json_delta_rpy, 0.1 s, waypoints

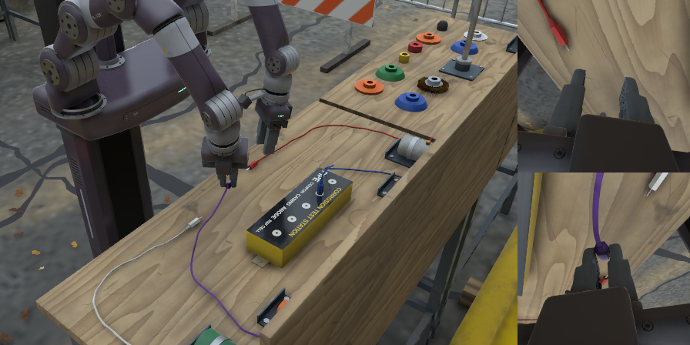R 459 -107 138, -16 24 -96, -83 -56 0, 13. L 420 81 116, -9 -15 -98, 86 -52 0, 37. Base. Camera 1085 -812 863, -49 63 -60, 79 61 0

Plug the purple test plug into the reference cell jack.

{"right": {"position": {"x": 19.0, "y": -2.7, "z": 2.4}, "rotation": {"roll": -9.0, "pitch": -5.6, "yaw": 9.2}, "grip": 0.00}, "left": {"position": {"x": -25.4, "y": 12.3, "z": -8.2}, "rotation": {"roll": -8.8, "pitch": 5.8, "yaw": 9.5}}, "base": {"forward": 0.0, "left": -0.2, "turn_left": 0.0}}
